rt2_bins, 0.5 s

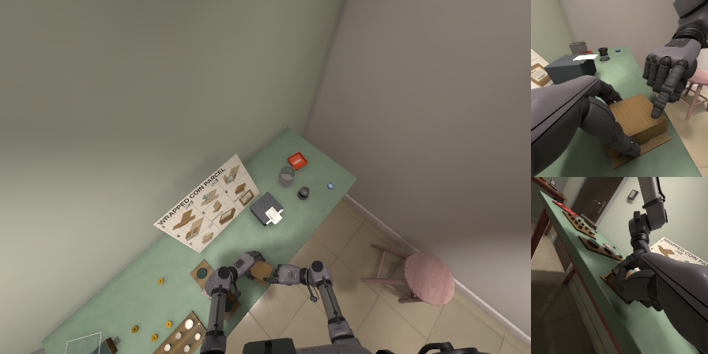R 129 -47 875, 6 45 -89, 13 88 45, 0, tips 33 78 94, 26 104 124, 5 40 64, -11 38 58, -27 36 55. L 176 36 880, -21 -46 -86, -81 57 -10, 74, tips 18 4 125, 24 -86 126, 5 -85 125, -14 -82 122, -35 -81 110. Base. Camera 219 -5 1834, 40 -4 -91, -9 -100 0

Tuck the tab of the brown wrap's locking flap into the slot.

0 128 128 132 128 128 128 255 128 128 128 129 134 127 128 128 128 128 128 128 128 128 128 128 128 128 128 128 128 97 127 139 128 128 120 129 128 125 129 128 126 128 128 128 128 128 128 128
